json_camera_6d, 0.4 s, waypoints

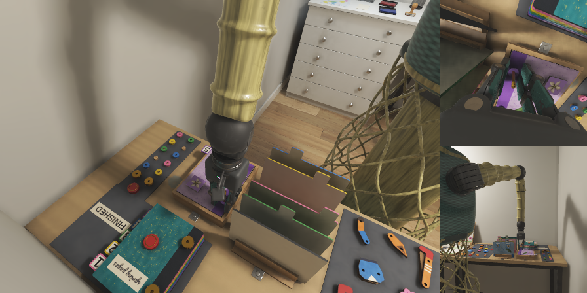R 11 129 592, -3 69 73, -86 -39 34, 25. Base. Camera 1375, 3 -69 -72
{"arm": {"position": [0.011, 0.129, 0.592], "rotation": [-0.516, 0.613, -0.598, -0.856, -0.391, 0.338], "gripper": 0.025}, "base": [0.000, 0.000, 0.000]}

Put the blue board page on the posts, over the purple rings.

{"arm": {"position": [0.013, 0.108, 0.569], "rotation": [-0.516, 0.614, -0.597, -0.856, -0.391, 0.337], "gripper": 0.036}, "base": [-0.001, 0.000, -0.001]}
